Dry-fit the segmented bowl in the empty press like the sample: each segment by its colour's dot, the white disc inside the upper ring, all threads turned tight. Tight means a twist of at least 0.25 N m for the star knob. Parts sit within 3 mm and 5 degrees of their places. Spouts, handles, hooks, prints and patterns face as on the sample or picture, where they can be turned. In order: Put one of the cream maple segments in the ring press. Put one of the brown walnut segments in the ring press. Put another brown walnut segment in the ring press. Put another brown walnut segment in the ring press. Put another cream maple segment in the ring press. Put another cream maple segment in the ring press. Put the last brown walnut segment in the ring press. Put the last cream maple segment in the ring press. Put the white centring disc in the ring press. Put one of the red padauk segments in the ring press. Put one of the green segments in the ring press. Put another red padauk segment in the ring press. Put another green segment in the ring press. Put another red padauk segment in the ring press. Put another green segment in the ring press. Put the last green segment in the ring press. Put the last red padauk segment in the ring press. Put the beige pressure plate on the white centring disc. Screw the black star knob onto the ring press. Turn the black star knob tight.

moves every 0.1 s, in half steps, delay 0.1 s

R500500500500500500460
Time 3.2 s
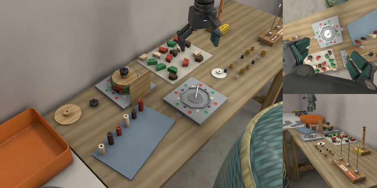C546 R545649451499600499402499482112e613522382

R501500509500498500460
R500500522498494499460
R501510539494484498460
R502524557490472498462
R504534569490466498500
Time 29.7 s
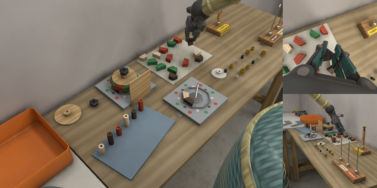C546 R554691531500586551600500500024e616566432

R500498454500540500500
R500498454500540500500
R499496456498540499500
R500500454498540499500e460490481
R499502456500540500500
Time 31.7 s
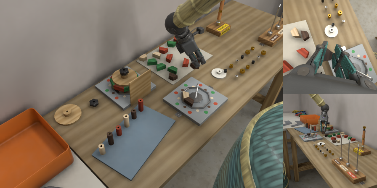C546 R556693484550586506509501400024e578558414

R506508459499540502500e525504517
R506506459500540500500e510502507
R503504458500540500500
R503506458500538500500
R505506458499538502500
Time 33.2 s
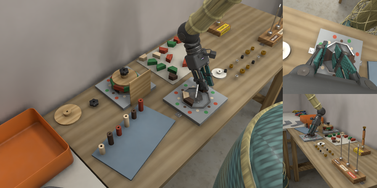C546 R559701454534587463427500432024e586557417

hold
hold
hold
R500504500
R499506497500498500500
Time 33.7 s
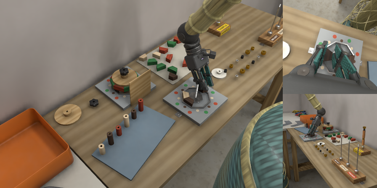C546 R559701454534587464427500431024e586557417

R497508497
R497510497
R499510497
R500510500
R500510500
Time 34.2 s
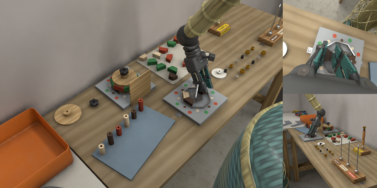C546 R559703454534587464428500431024e585558418

R500510500
R498506499
hold
hold
R500500500
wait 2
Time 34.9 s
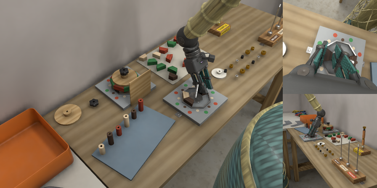C546 R559705454534587464428500431024e584559418

hold
R500500500500500500510
R500500500500500500505
hold
hold
hold
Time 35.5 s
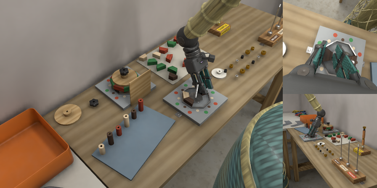C546 R559705454534587464428500431029e584559418

hold
R497486501
R493474506
R472474525501496498500
R449480550501492498500
R428490567500490500500
